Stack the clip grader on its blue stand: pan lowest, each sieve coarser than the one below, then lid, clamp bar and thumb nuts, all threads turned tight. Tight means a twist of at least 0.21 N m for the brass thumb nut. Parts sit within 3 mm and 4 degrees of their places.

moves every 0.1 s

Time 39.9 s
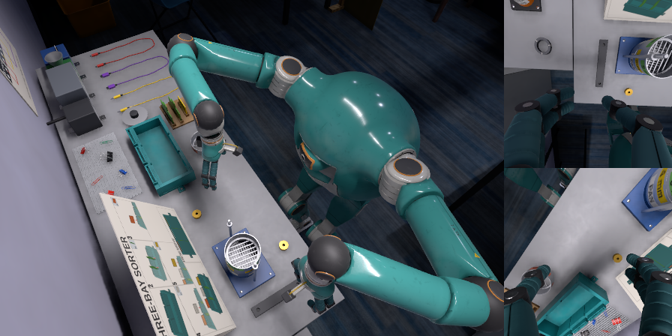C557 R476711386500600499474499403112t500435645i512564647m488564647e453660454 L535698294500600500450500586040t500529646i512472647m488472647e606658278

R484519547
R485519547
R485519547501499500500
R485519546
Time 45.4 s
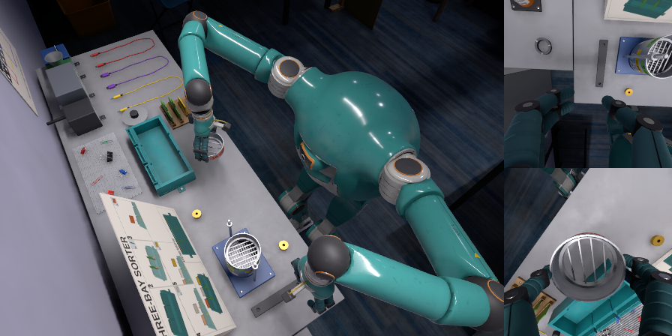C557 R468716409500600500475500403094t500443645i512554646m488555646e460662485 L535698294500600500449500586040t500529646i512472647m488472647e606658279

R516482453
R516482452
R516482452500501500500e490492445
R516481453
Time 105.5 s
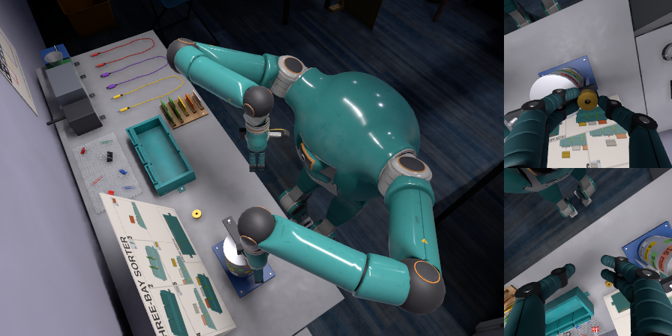C557 R506698384500600500500500400037t500473646i512527647m488527647e456652438 L505705311500600500515500401026t500522645i512480646m488480646e575651285

Lt500501500m500503500
Lm500505500
hold
Lt500495499i500502500m500502499
Lt500487496i500508498m500507497
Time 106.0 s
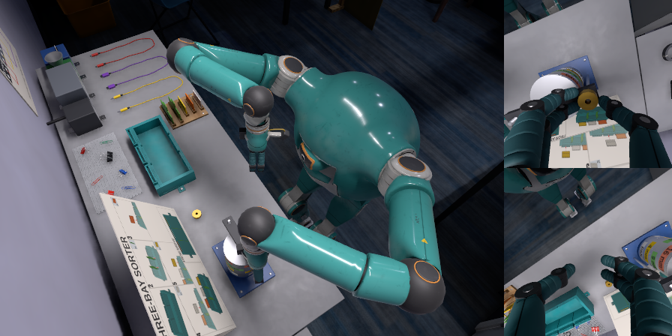C557 R506698384500600500500500400037t500473646i512527647m488527647e456652438 L505705312500600500515500401026t500523645i512479646m488482647e575651285

Lt500485495i500511497m500510496
L500500500500504500500i500509497
L500500501500522500500t500484494i500511496m500513495
L500500501500541500500t500481492i500514495m500515494
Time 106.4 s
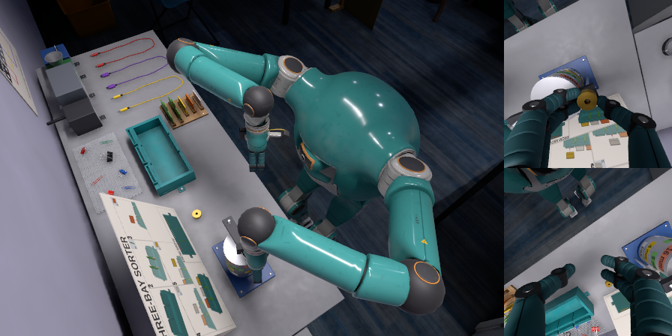C557 R506698384500600500500500400037t500473646i512527647m488527647e456652438 L505706311500600500501500400021t500520645i512481646m488483646e575652284

L500500501500550500500t500480491i500514495m500516494
L500499500500552500500t500477490i500516494m500518493
L500499500500553500500t500480492i500514495m500515495e500503499
L500499500500553500500t500477490i500516494m500517493
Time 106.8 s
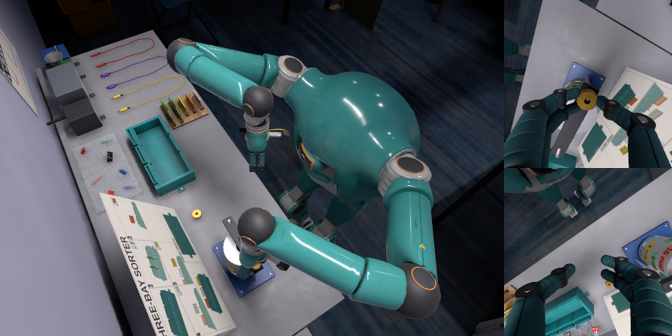C557 R506698384500600500500500400037t500473646i512527647m488527647e456652438 L505706312500600500432500426020t500519645i512482646m488483646e574655284

L501499500499552500500t500481492i500514495m500515494
L501500500499552500500
L500500500500553499500t500479491i500516495m500517494
L500499500500553499500t500476489i500518493m500519492
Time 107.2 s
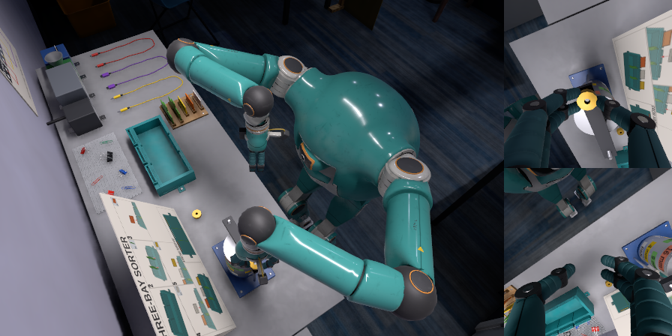C557 R506698384500600500500500400037t500473646i512527647m488527647e456652438 L505706312500600500400500495020t500519645i512482646m488483646e573658283

L500499500500552500500t500474487i500520492m500521491e500503499
L500500499500552500500t500479491i500516494m500517494
L500500499500552500500t500480491
L500500499500552500500t500477489i500518493m500519492
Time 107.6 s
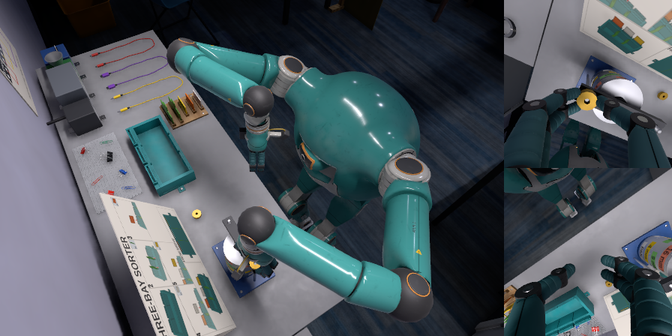C557 R506698384500600500500500400037t500473646i512527647m488527647e456652438 L505706312500600500425500566020t500519645i512482646m488483646e573660283

L500500499500552500500t500474487i500520491m500521490
L500500499500553500500t500473486i500521491m500522490e501502499
L499500499500553500500
L499499499500553500500
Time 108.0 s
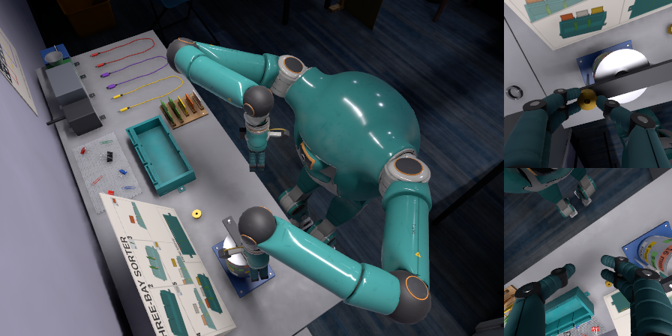C557 R506698384500600500500500400037t500473646i512527647m488527647e456652438 L505706312500600500493500600020t500519644i512482646m488484646e572662282

L499499499500552500500
L499499499500552500500
L499499499500552500500
L499499500500551500500
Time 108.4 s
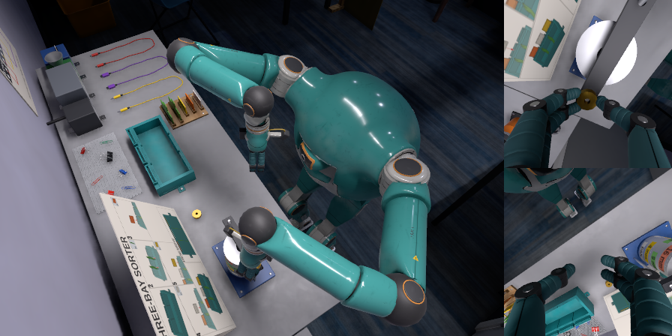C557 R506698384500600500500500400037t500473646i512527647m488527647e456652438 L505706312500600500565500576020t500519644i512482646m488484646e572665282

L499499500500540500500e499502499
L498499500500528500500
L499499501500518500500
L499499501500512500500i500522491m500520492
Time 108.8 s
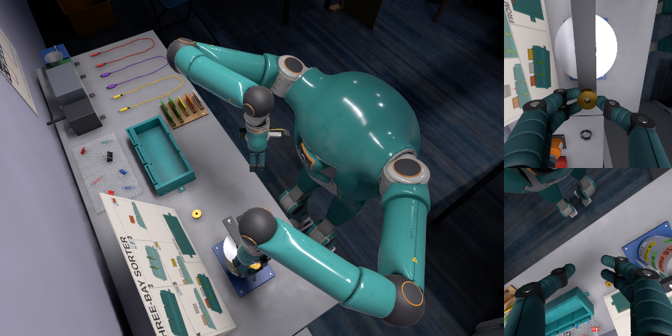C557 R506698384500600500500500400037t500473646i512527647m488527647e456652438 L505706311500600500591500541019t500519644i512482646m488485646e571666281

hold
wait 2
Lt500486494i500511496m500510496
L499498501t500501500i500501500m500501500
Lt500501500i500499500m500499500
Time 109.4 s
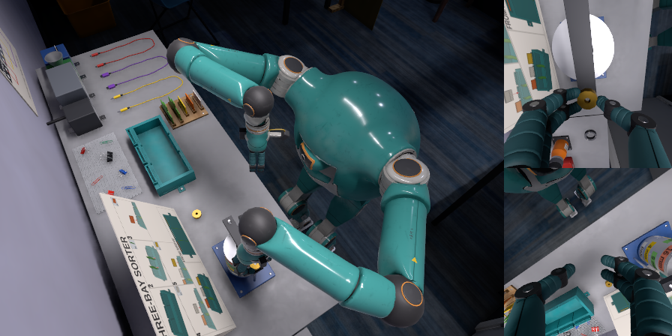C557 R506698384500600500500500400037t500473646i512527647m488527647e456652438 L505706311500600500593500536021t500521645i512481646m488484646e571666281

Lt500502500i500497500m500497500
L499499501500501500500t500502500i500496500m500496500
Lt500502500
L500500500
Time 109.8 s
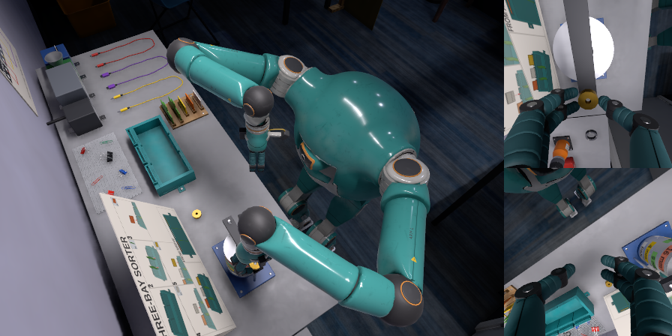C557 R506698384500600500500500400037t500473646i512527647m488527647e456652438 L505705312500600500594500535028t500524645i512477646m488480646e571666282

L500499500
Re500500500 L498488503500498500500i500499500m500496500e499490503
L494478507500495500500t500501500e496479507
L487482515500489500500i500499500e487480511
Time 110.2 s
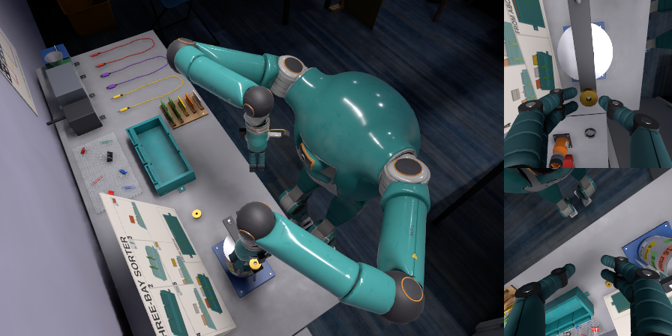C557 R506698384500600500500500400037t500473646i512527647m488527647e456652438 L504700313500600500592500538031t500524645i512476646m488477647e570661283

L480493522500484500500t500504500i500496500m500495500
L477500526500482500500
L476500526500482501500t500503500
L477500526500481501500
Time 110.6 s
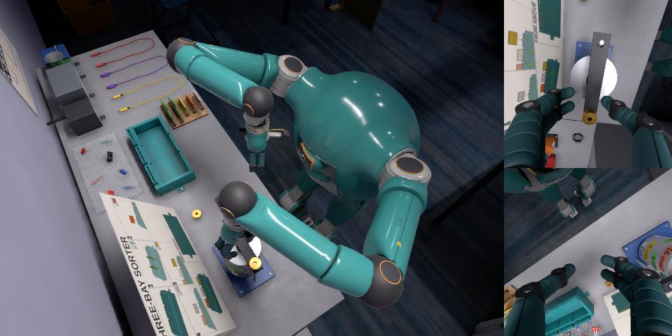C557 R506698384500600500500500400037t500473646i512527647m488527647e456652438 L495699323500600500580500560039t500528645i512473646m488473647e559658289

L477501526500481501500
L477504526500482501500
L476507526500482500500
L476511526500481500500
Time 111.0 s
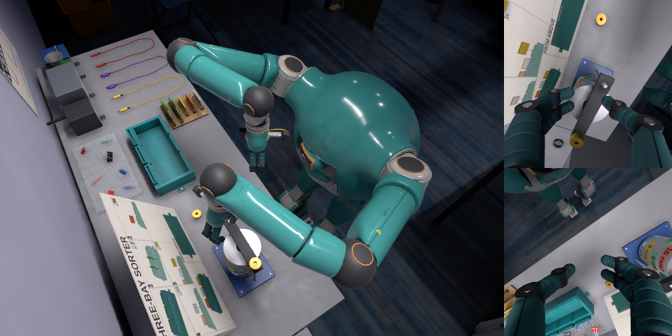C557 R506698384500600500500500400037t500473646i512527647m488527647e456652438 L485700334500600500560500580040t500529645i512472646m488472647e548658298

L477515527500481501500e478502521
L477520526500482501500e480502521
L477524526500482501500e479506522
L477527526500481501500e477511523
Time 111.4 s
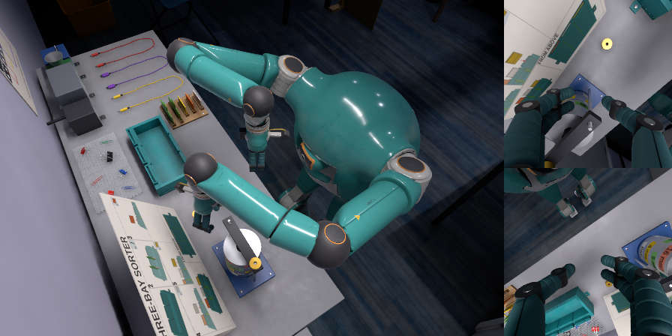C557 R506698384500600500500500400037t500473646i512527647m488527647e456652438 L475708346500600500536500593040t500529645i512472646m488472647e538659308

L477530526500482501500
L476531526500482501500
L477532526501481500500
L477532526500481501500
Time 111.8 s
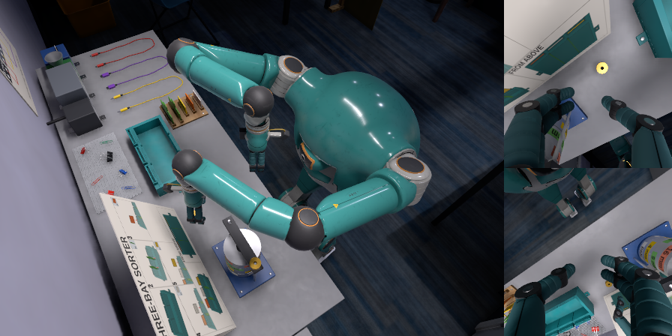C557 R506698384500600500500500400037t500473646i512527647m488527647e456652438 L465722357501600500508500600040t500529645i512472646m488472647e529666319

L479530524500483501500
L485528517500488501500
L492524509500494501500
L497514503
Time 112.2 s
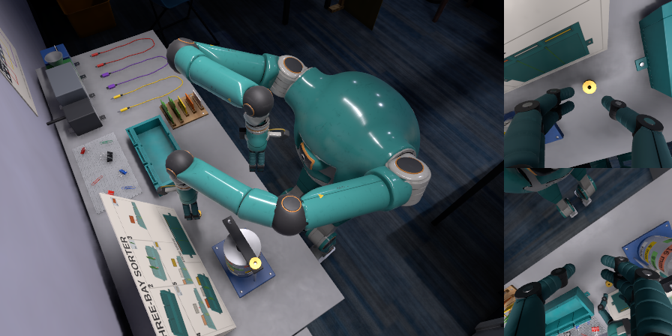C557 R506698384500600500500500400037t500473646i512527647m488527647e456652438 L458734365500600500490500599040t500529645i512472646m488472647e524673329

hold
hold
L500500500500500500500
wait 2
L501509500
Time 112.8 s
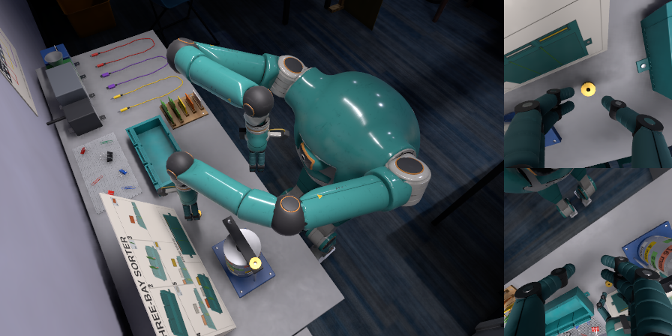C557 R506698384500600500500500400037t500473646i512527647m488527647e456652438 L458735365500600500490500599040t500529645i512472646m488472647e523674329

L502518501
L502524501
L500524501
L500520500
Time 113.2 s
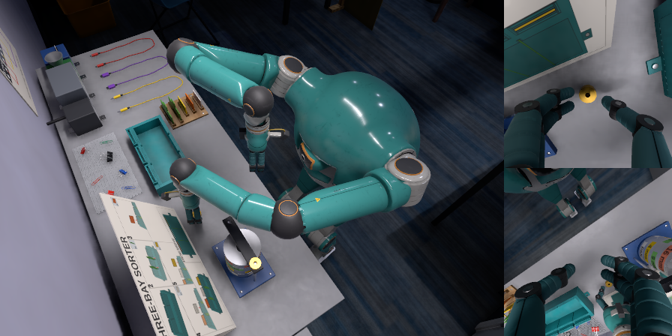C557 R506698384500600500500500400037t500473646i512527647m488527647e456652438 L458744365500600500490500599040t500529645i512472646m488472647e523679328

L500513500
L500507500
hold
L500500500
Lt500497500i500503500m500504500
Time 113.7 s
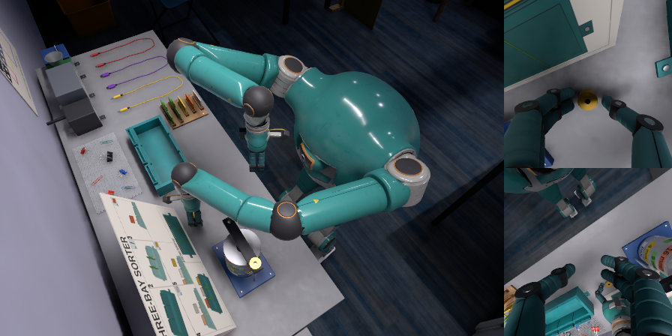C557 R506698384500600500500500400037t500473646i512527647m488527647e456652438 L458748365500600500490500599040t500529645i512472646m488472647e523681329

Lt500496500i500504500m500505500
Li500504500m500505500
Lt500496500i500504500m500505500
Lt500496500i500504500m500505500
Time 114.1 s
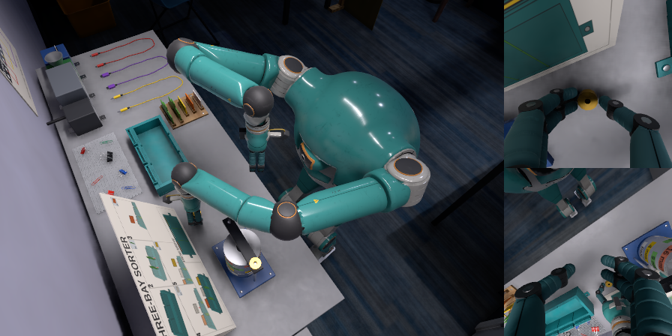C557 R506698384500600500500500400037t500473646i512527647m488527647e456652438 L458748365500600500490500599029t500524645i512477646m488478647e523681329

Lt500496500i500504500m500505500
Lt500496500i500504500m500505500
Lt500501500i500504500m500502500
Li500504500m500500499
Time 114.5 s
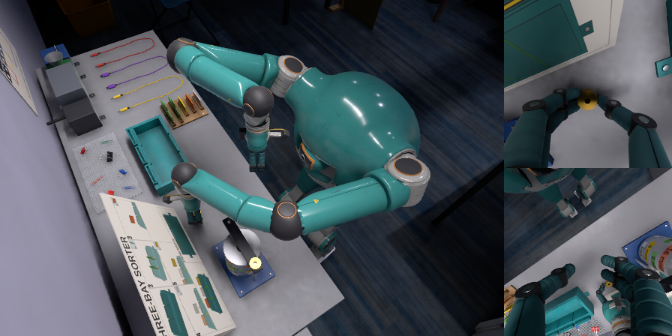C557 R506698384500600500500500400037t500473646i512527647m488527647e456652438 L458748365500600500490500599025t500523645i512481646m488481647e523681329

Lt500496499i500501500m500503499
Lt500490498i500503499m500507498
hold
L500498500i500504498
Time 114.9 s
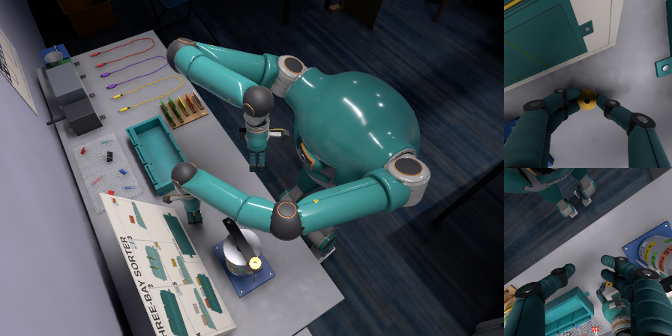C557 R506698384500600500500500400037t500473646i512527647m488527647e456652438 L458748365500600500490500599022t500520645i512481647m488482647e523681329

L500489500i500505498m500507498
L500479500
L500475500
L500478500t500492497m500508498
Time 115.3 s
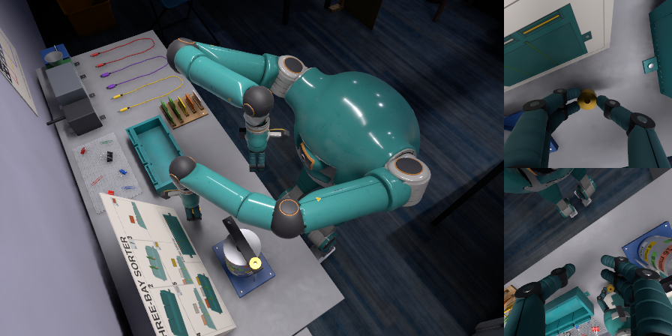C557 R506698384500600500500500400037t500473646i512527647m488527647e456652438 L458739365500600500490500599022t500520646i512481646m488482647e523677328

L500487500t500491496i500506498
Lt500490496i500507498m500509497
Lm500510497
hold
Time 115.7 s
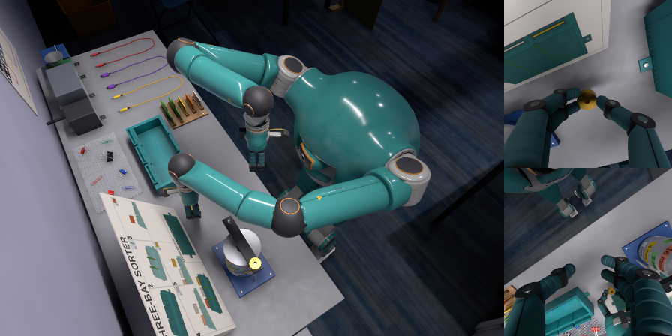C557 R506698384500600500500500400037t500473646i512527647m488527647e456652438 L458737365500600500490500599022t500520645i512481646m488482647e523675328

L500497500
L502486498500499500500
L505474496500497500500
L514464490500494500500
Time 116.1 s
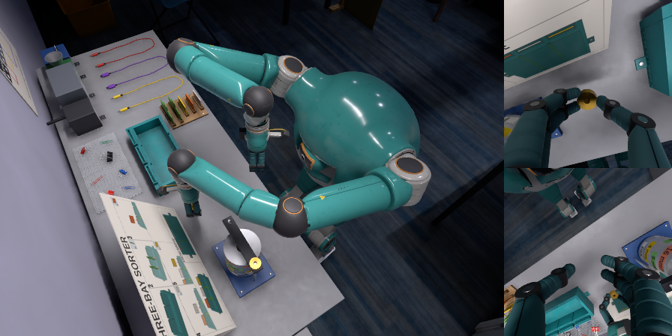C557 R506698384500600500500500400037t500473646i512527647m488527647e456652438 L460730364500600500487500599022t500520645i512481646m488482647e524672327

L524460484500490500500
L529458480501488500500
L530459479501487500500
L530459479500487499500
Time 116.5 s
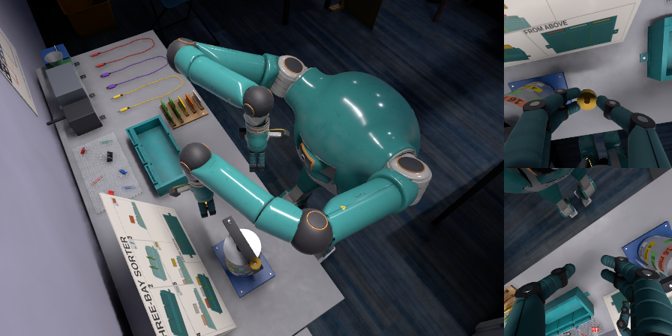C557 R506698384500600500500500400037t500473646i512527647m488527647e456652438 L472712355499600500469499595022t500520645i512481646m488482647e533661314

L531461478500486499500
L534466477500485499500e529477475
L535473475500485499500
L529486480500488499500
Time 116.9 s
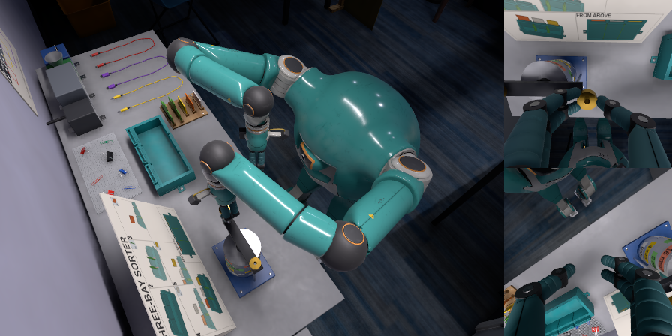C557 R506698384500600500500500400037t500473646i512527647m488527647e456652438 L486699345499600500450500587022t500520645i512481646m488482647e545652303

L520498486500491499500
L510503493
hold
hold
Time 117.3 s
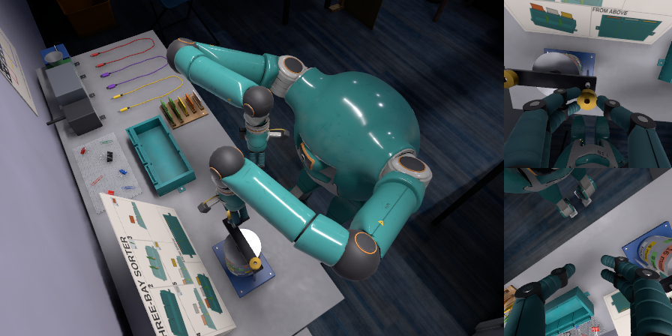C557 R506698384500600500500500400037t500473646i512527647m488527647e456652438 L490699343500600500445500584022t500520645i512481646m488482647e550652299

hold
hold
L496504497
L492508495
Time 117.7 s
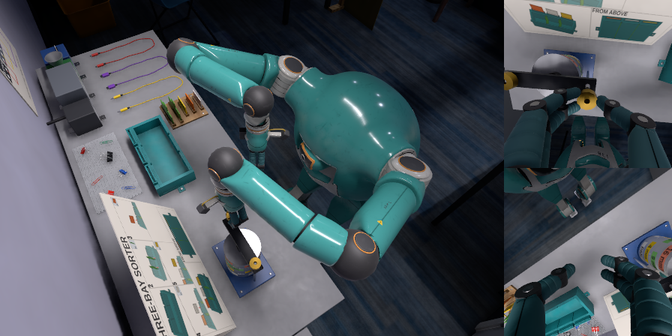C557 R506698384500600500500500400037t500473646i512527647m488527647e456652438 L489700342500600500445500584022t500520645i512481646m488482647e549652299

L493510496
L497509498
L500507499
L500506500
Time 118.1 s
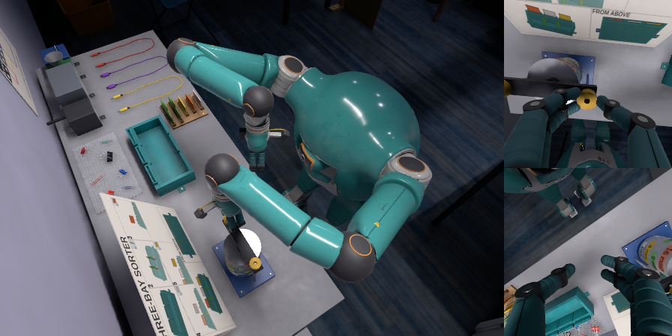C557 R506698384500600500500500400037t500473646i512527647m488527647e456652438 L488704341500600500445500584022t500520645i512481646m488482647e549654299

L500504500
hold
hold
L501502500500520500500t500489497i500509498m500511496
L501501500500540500500t500489496i500509497
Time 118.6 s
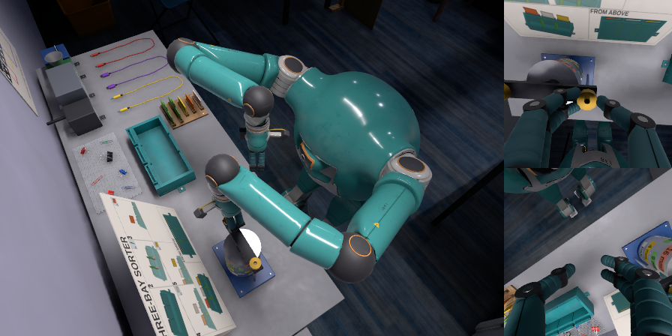C557 R506698384500600500500500400037t500473646i512527647m488527647e456652438 L488704341500600500454500589021t500520645i512481646m488483647e549655298

L501501500500549500500
L501502501500550500500t500488496e498506499
L501502500500550499500
L501501500500550499500
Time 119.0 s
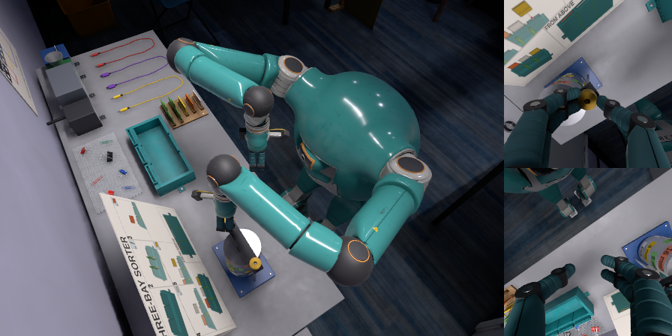C557 R506698384500600500500500400037t500473646i512527647m488527647e456652438 L488704341500600500524500597021t500520645i512482646m488483646e548658298

L501502500500550499500
L501502500500551500500
L501501500500551500500
L501501499500550499500e498505499
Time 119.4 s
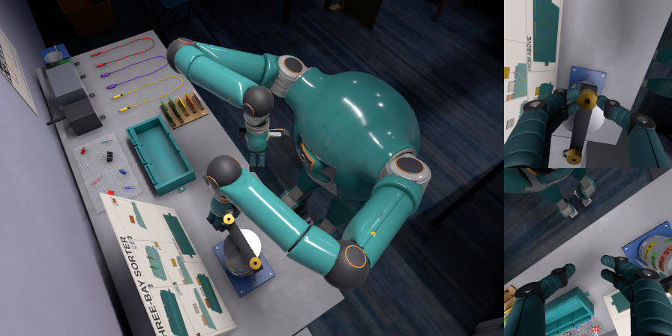C557 R506698384500600500500500400037t500473646i512527647m488527647e456652438 L488704341499600500583500556021t500520645i512482646m488483646e547661297

L501502499499550499500
L501502499499549500500
L500501499500550499500
L500502499500547499500t500491497i500506498m500508497
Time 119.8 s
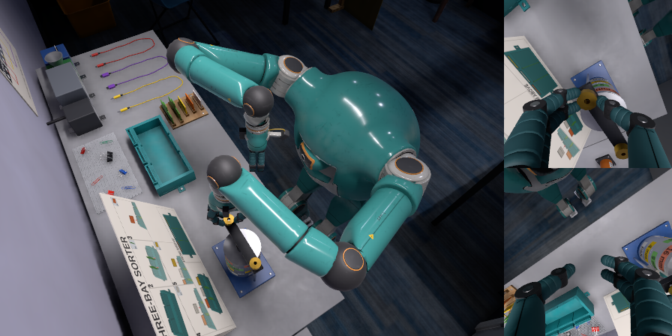C557 R506698384500600500500500400037t500473646i512527647m488527647e456652438 L488704341500600500599500486021t500520645i512482646m488483646e547664297

L500502499500531500500t500497499i500502499m500503499
L500501499500514500500t500501500i500499500m500499500
Lt500502500i500498500m500498500
Lt500503500i500497500m500497500
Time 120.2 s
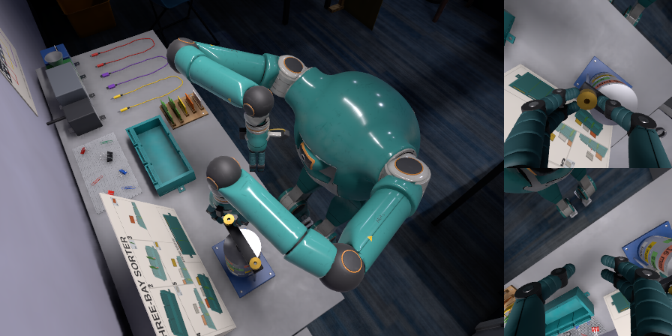C557 R506698384500600500500500400037t500473646i512527647m488527647e456652438 L488704340500600500590500457025t500522645i512480646m488481646e546665297

L500501500t500503500
Lt500502500m500498500
Lm500497500
Li500499500
L500500500500488500500
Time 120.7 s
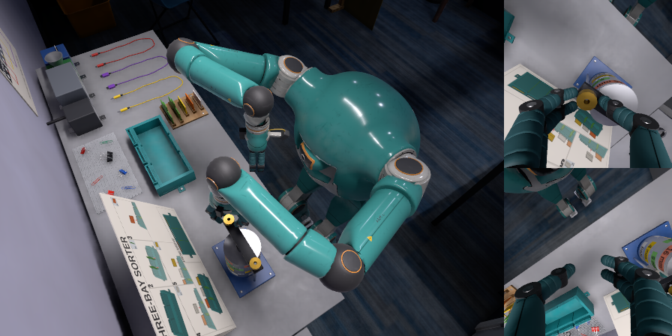C557 R506698384500600500500500400037t500473646i512527647m488527647e456652438 L488705340500600500591500458030t500524645i512477646m488477646e546665297

L500500501500466500500t500501500e501492501
L500499501500450500500
L500499500500444500500
L500499500500443501500
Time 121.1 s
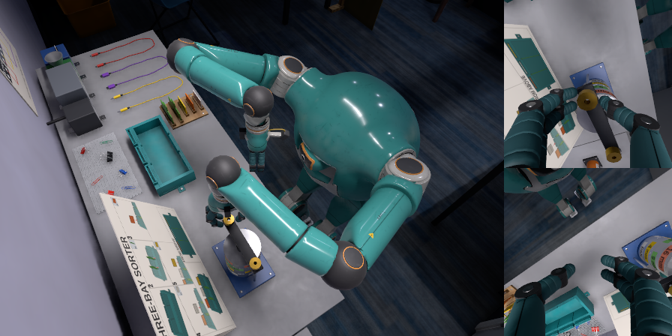C557 R506698384500600500500500400037t500473646i512527647m488527647e456652438 L488705341500600500598500520032t500525645i512477646m488476647e547662297

L500500501500443500500
L500500501500444500500e502490502
L499500500500444501500
L500500500500444501500
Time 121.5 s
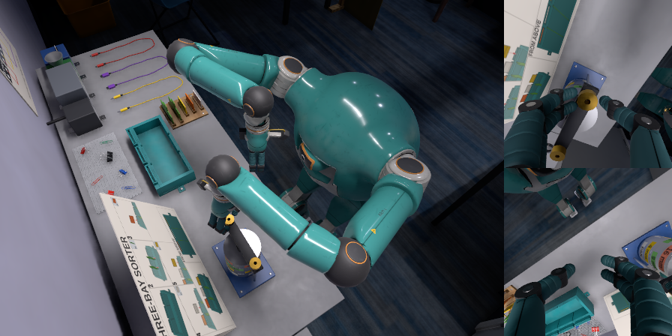C557 R506698384500600500500500400037t500473646i512527647m488527647e456652438 L488705341500600500551500586032t500525645i512477646m488476647e548659298

L500500500501444501500
L500501500501444500500
L500500500501443500500
L499500500500443500500e503489502
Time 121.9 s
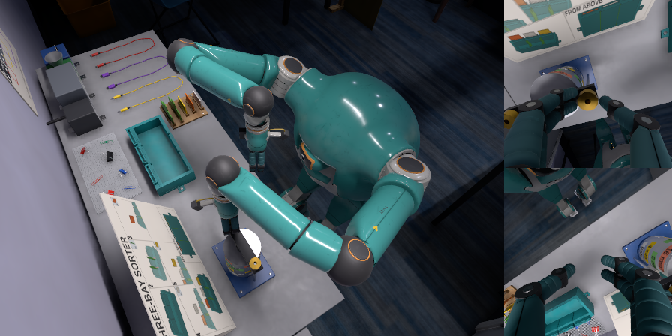C557 R506698384500600500500500400037t500473646i512527647m488527647e456652438 L488705341500600500470500596032t500525645i512477646m488476647e548657298

L499500500500444500500
L500500500500444500500
L500501499500444500500
L500499499500444501500
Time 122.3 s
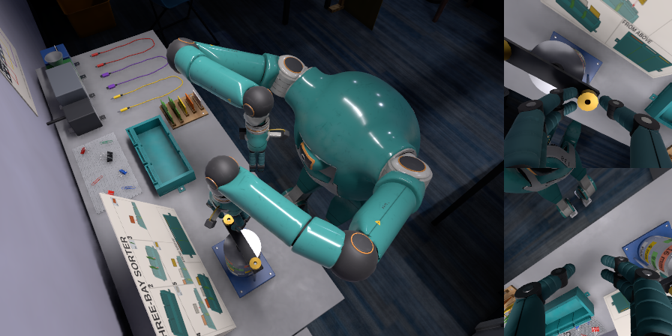C557 R506698384500600500500500400037t500473646i512527647m488527647e456652438 L488705341500600500410500543032t500525645i512477646m488476647e549653299

L500500500500443501500e504488503
L500500500500443500500
L500500500500444500500
L500499500500444500500
